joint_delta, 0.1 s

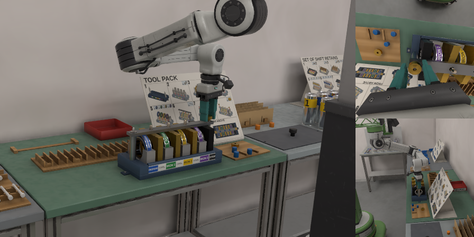R joints -27 68 97 106 -67 -90 -97, 680 -206 154, 0 0 -100, -29 96 0, 39. Torso joints 586. Base. Camera -594 866 584, 78 -57 -26, -58 -81 5

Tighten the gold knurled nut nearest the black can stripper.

R497487489502509486377481 B500500500
